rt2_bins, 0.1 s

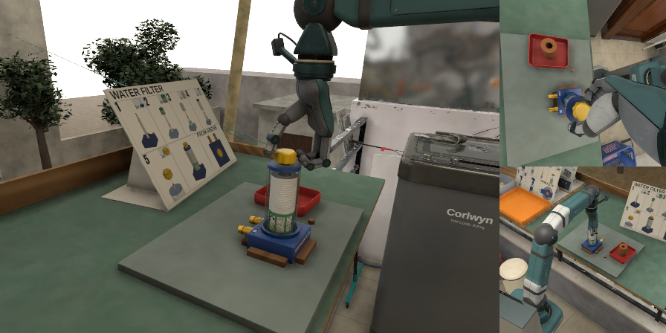R 583 -37 186, 50 33 -80, -67 -44 -60, 38, tips 15 18 124, 23 70 96, 4 72 100. Base. Camera 477 495 351, 28 -90 -32, -95 -31 4

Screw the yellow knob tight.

0 128 128 128 128 128 165 156 128 129 128 128 128 128 128 128 128 128 128 128
